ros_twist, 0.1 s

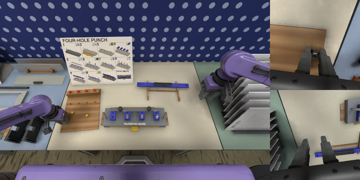R 410 -324 217, 0 0 -100, 0 100 0, 29. L 357 398 28, 1 0 -100, 0 100 0, 21. Base. Head 0 57. Camera 120 0 721, 54 0 -84, 0 -100 0

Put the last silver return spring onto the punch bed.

right_twist: {linear: {x: 0.000, y: 0.000, z: 0.000}, angular: {x: 0.00, y: 0.00, z: 0.00}}
right_gripper: {position: 0.030}
left_twist: {linear: {x: 0.000, y: 0.001, z: -0.004}, angular: {x: 0.00, y: 0.00, z: 0.00}}
left_gripper: {position: 0.000}
cmd_vel: {linear: {x: 0.000, y: 0.000}, angular: {z: 0.00}}
head: {pan: 0.00, tilt: 0.00}
